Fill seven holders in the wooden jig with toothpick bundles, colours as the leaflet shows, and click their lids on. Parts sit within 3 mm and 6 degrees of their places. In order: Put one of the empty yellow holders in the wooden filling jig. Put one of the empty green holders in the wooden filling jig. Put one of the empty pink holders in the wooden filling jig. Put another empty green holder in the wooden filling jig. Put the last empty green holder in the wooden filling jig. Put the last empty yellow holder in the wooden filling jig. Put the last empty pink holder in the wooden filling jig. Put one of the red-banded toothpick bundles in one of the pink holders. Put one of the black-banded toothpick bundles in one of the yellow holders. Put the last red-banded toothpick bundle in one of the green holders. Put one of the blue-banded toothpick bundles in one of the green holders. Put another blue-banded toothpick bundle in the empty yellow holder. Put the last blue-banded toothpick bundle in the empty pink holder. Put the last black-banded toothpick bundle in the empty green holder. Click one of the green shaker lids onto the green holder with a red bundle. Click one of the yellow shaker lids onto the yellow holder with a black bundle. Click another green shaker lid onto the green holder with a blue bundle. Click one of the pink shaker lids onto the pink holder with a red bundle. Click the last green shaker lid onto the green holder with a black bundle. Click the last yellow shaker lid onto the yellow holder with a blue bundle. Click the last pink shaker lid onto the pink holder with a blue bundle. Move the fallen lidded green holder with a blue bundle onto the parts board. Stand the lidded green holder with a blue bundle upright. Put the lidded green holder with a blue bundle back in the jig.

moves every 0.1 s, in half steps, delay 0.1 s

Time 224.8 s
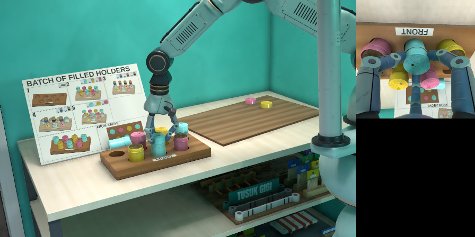C519 R476628576494600503400494502044t500472646i527516646m474516646e549514559

R501506498498500490500
R503508499
R503510499
R500510500
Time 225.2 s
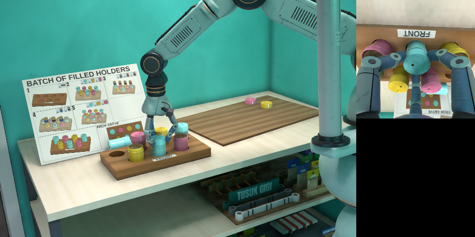C519 R477629575499600502400499502044t500472646i527516646m474516646e547517559

R500510500
R500514500
R500518500
R500522500
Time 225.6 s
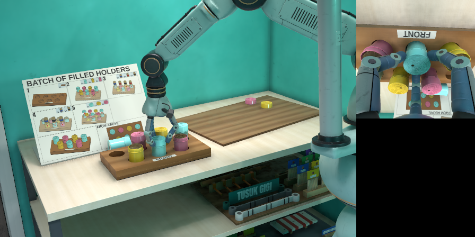C519 R477630575498600502400498502043t500473646i527516645m474516646e547517559

R497502501
Rm521487491
R500502500
R500502500
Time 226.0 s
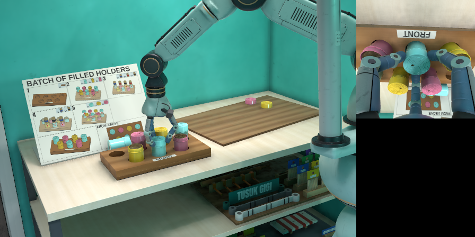C519 R477630575499600502400499502044t500472646i527516646m474516646e547517559

hold
Ri479487491
Rt500515494i481488492m520489491
R500500500t500507498i491494497m509495497
R500498500t500499500i500501500m499500500
R500488500t500497500i502501500m498501500
R500472500t500496500i503502500m497502500
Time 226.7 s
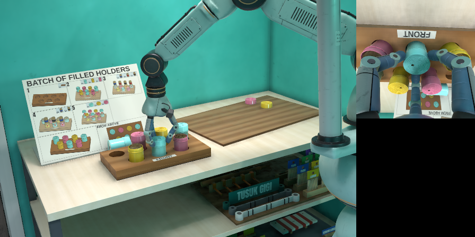C519 R477629575499600502400499502048t500470646i528517646m472516646e548516559

R510462512t500488500i509505500m492505500
R524462528
R543474548i505502500
R561486571498502499500
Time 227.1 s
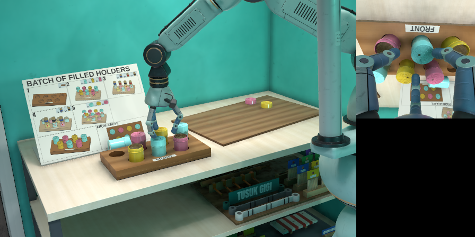C519 R482621581498600502400498502067t500459646i536522646m465521646e553510562

R570494580
R574498584t500500501i500500501
R573500582
R572500583501502498500
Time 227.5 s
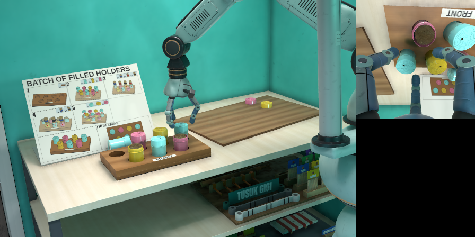C519 R497621599498600501400498503068t500458647i536521647m464521646e561504571

R572500583
R574500584501502498500
R574500584
R574500584500502500500
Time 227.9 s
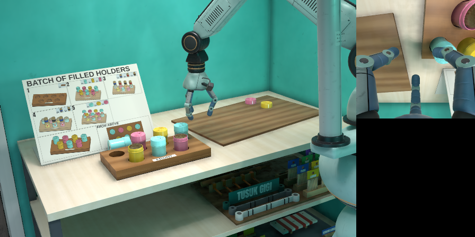C519 R513621617499600501400499504068t500458647i536521647m464521646e570502579

R572500583500504500500
R573502582
R574502584501502498500
R572500583501502498500
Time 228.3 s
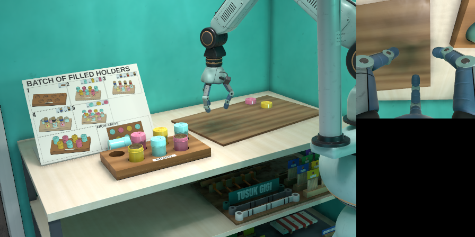C519 R530621636499600501400499506068t500458647i536521647m464521646e578502588

R571500581501502498500
R573500582501504498500
R570500583
R570500583501502498500
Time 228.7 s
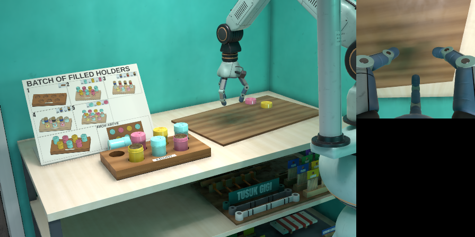C519 R545621654499600500400499508068t500458647i536521647m464521646e585505597

R572500583501502498500
R575500583500504500500
R573500582
R570500583501502498500
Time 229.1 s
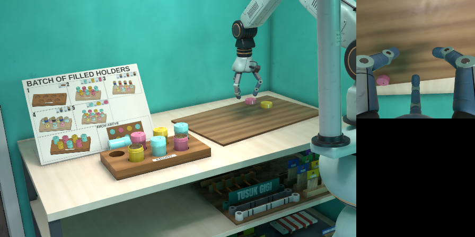C519 R561621672499600500401499510068t500458647i536521647m464521646e593511606

R572502583
R573504582501502498500
R571514581
R568526579
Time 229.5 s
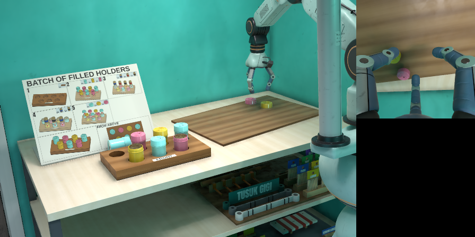C519 R577622690500600500401500511068t500458647i536521647m464521646e600522615

R558548567500502500500
R545570552
R526566529
R510550512
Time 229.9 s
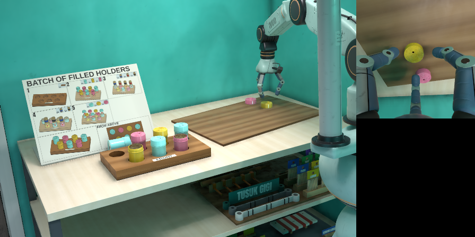C519 R587635701500600499401500512068t500458647i536521647m464521646e605540623

R503528504
hold
hold
R494514504t500503500i498498500m502499501
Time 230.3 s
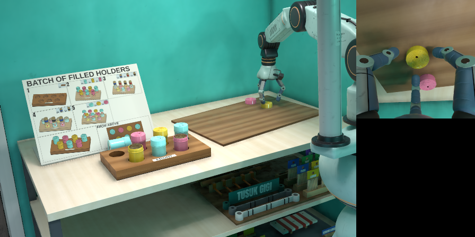C519 R588638702500600499401500512068t500458647i536521647m464521646e605543624

R488526505t500506500i496497500m504497501
R492528503i495497500m504497500
R497518501t500506500i495497500m505497500
R500510500t500506500i495497500m505497500
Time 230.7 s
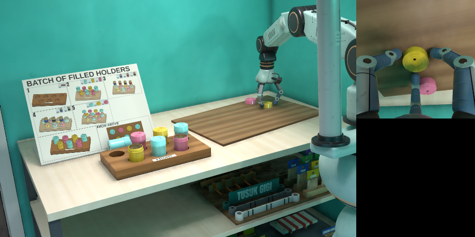C519 R586643703500600499401500512057t500465647i532518647m468518647e605548624

Rt500506500i495497500m505497500
Rt500506500i495497500m505497500
Rt500506500i495497500m505497500
Rt500505498i495497498m506497498
Rt500511495i486492494m514492494
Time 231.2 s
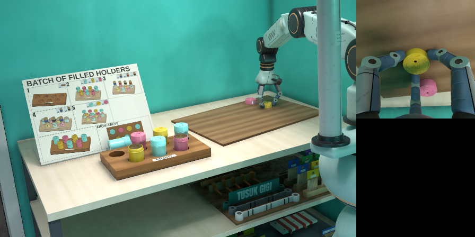C519 R586644703500600500401500512046t500471648i528516647m472516648e605548624

Rt500517493i478487490m522487490
R500498500t500518493i477487489m523487489
R500484500
R498464499
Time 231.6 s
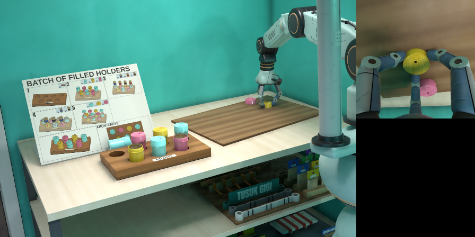C519 R586643703500600499401500512044t500472646i526515646m473515647e605547624

R494434495
R486414484
R467416463
R448432443
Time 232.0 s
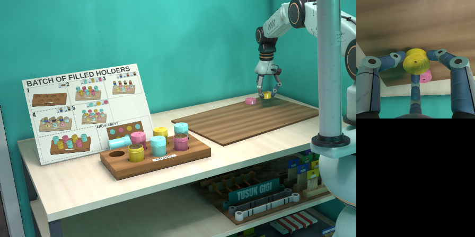C519 R584628700500600500401500512044t500472646i526515646m473515646e603532620

R435454429499500502500
R425474422
R424490419
R424498419499498502500
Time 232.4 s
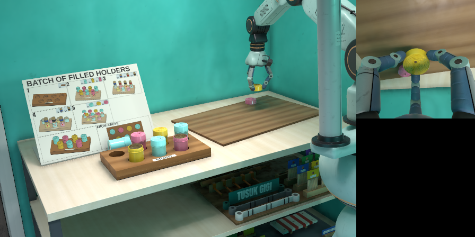C519 R569619684499600500401499512044t500472646i526515646m473515646e596516610

R424500419
R422500418498500504500
R422500418500500504500
R422498418
